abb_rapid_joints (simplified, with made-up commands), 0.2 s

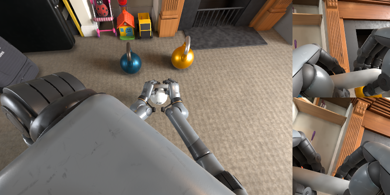R joints 20 5 -63 71 59 20 -18, 508 217 273, 38 75 -55, 58 27 77, 19, tips 11 17 123, 24 54 123, 6 50 121, -13 52 121. L joints -30 -1 -12 102 36 22 -10, 475 248 259, 84 -13 -52, -51 -50 -70, 4, tips 15 -32 122, 24 -58 125, 6 -48 121, -13 -51 121. Torso joints 167. Camera 101 41 902, 36 29 -89, 63 -77 0
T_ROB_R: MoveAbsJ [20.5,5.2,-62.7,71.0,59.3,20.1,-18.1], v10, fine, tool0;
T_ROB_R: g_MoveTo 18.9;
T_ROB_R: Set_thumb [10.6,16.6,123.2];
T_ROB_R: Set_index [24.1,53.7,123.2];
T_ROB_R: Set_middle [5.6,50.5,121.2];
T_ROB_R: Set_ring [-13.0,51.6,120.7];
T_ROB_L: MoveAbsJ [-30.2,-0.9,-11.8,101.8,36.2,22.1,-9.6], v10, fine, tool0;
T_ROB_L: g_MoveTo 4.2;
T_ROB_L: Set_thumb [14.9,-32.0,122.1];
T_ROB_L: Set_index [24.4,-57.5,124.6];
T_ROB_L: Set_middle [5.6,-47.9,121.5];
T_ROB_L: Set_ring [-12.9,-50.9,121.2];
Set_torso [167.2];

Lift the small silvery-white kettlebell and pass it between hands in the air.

T_ROB_R: MoveAbsJ [19.9,5.3,-62.0,71.7,59.4,19.0,-18.8], v20, fine, tool0;
T_ROB_R: g_MoveTo 28.7;
T_ROB_R: Set_thumb [15.6,16.7,122.2];
T_ROB_R: Set_index [25.1,68.7,124.2];
T_ROB_R: Set_middle [5.6,68.5,123.2];
T_ROB_R: Set_ring [-14.0,66.6,121.7];
T_ROB_L: MoveAbsJ [-31.0,-0.5,-12.2,103.6,37.4,21.6,-10.7], v40, fine, tool0;
T_ROB_L: g_MoveTo 0.0;
T_ROB_L: Set_thumb [20.1,-54.8,114.2];
T_ROB_L: Set_index [22.5,-39.0,117.7];
T_ROB_L: Set_middle [5.6,-45.4,120.8];
T_ROB_L: Set_ring [-12.9,-48.9,121.2];
